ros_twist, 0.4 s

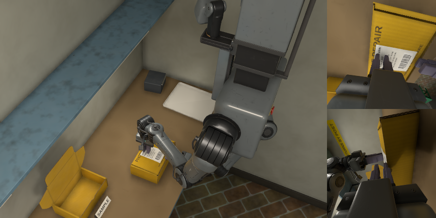R 311 -29 92, 100 2 -9, -9 0 -100, 14. L 426 -19 88, 0 0 -100, -100 -2 0, 13. Base. Camera -88 939 1603, 27 -61 -74, -91 -42 2

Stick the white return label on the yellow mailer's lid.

right_twist: {linear: {x: -0.041, y: -0.169, z: 0.044}, angular: {x: -0.01, y: 0.18, z: 0.00}}
right_gripper: {position: 0.054}
left_twist: {linear: {x: -0.066, y: -0.002, z: 0.027}, angular: {x: 0.00, y: 0.00, z: 0.00}}
left_gripper: {position: 0.014}
cmd_vel: {linear: {x: 0.000, y: 0.000}, angular: {z: 0.000}}
